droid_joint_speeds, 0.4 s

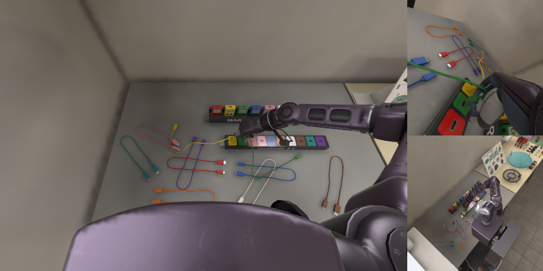R joints 78 58 -119 103 123 -24 -81, 402 -158 853, 11 7 -99, 2 100 7, 5, tips 14 26 91, 15 50 93, 6 37 52, -8 36 47, -19 35 42. Torso joints 730. Base. Head 0 63. Camera 114 -3 1431, 45 0 -89, 0 -100 0

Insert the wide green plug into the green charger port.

[-0.07, -0.01, 0.04, -0.04, 0.01, 0.02, -0.05, 1.00, 0.003, 0.003, -0.002, 0.001, -0.002, -0.002, 0.000, 0.000, 0.000, 0.000, 0.000, 0.000, 0.000, 0.000, 0.000, 0.000, 0.000, 0.000, 0.000, 0.00, 0.00]
